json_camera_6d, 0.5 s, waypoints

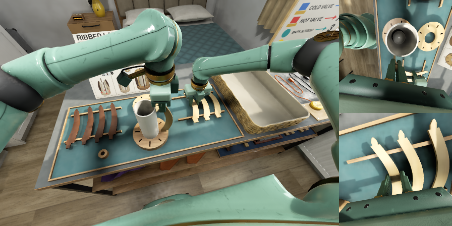R 123 -48 648, 0 57 82, 97 -18 13, 25. L -22 -18 409, 0 57 82, -3 -82 57, 5. Base. Camera 524, 0 -58 -82
{"right": {"position": [0.123, -0.048, 0.648], "rotation": [-0.225, -0.804, 0.551, 0.974, -0.184, 0.131], "gripper": 0.025}, "left": {"position": [-0.022, -0.018, 0.409], "rotation": [-0.999, 0.028, -0.019, -0.034, -0.821, 0.570], "gripper": 0.005}, "base": [0.000, 0.000, 0.000]}

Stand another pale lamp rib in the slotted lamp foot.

{"right": {"position": [0.123, -0.049, 0.647], "rotation": [-0.225, -0.805, 0.549, 0.974, -0.183, 0.130], "gripper": 0.016}, "left": {"position": [-0.022, -0.011, 0.420], "rotation": [-0.999, 0.028, -0.018, -0.034, -0.822, 0.569], "gripper": 0.024}, "base": [0.000, 0.000, 0.000]}
